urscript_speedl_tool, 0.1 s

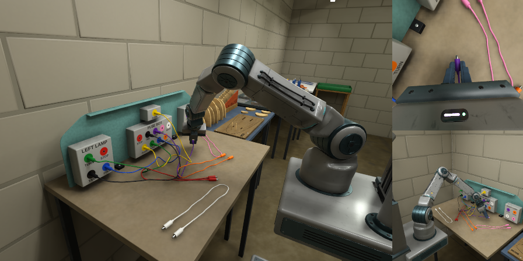R 4 448 973, -2 87 50, 100 0 4, 12. Base. Camera 492, 2 37 93, 100 -4 0

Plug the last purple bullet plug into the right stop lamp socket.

speedl(in_tool([0.175, 0.083, -0.070, 0.66, -0.05, -1.14]), a=5)
rq_move(255)
set_base([0.000, 0.000, 0.00])
